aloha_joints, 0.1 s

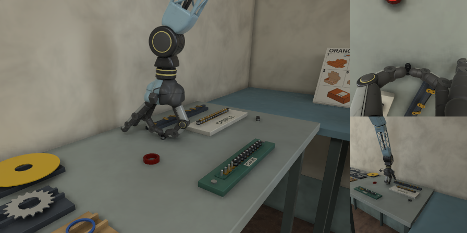R joints 14 52 19 101 -29 28 2, 745 7 871, 6 2 -100, 93 36 6, 6, tips 0 -18 158, 30 120 161, 0 12 161, -30 119 161. Torso joints 605. Camera 221 524 1159, 65 -70 -30, -74 -68 0
[0.243, 0.907, 0.327, 1.768, -0.509, 0.490, 0.040, 0.04, 0.000, -0.018, 0.158, 0.030, 0.120, 0.161, 0.000, 0.012, 0.161, -0.030, 0.119, 0.161, 0.605]

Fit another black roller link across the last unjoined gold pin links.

[0.246, 0.897, 0.331, 1.773, -0.506, 0.496, 0.038, 0.00, 0.000, -0.013, 0.156, 0.030, 0.112, 0.167, 0.000, 0.003, 0.156, -0.030, 0.111, 0.167, 0.605]
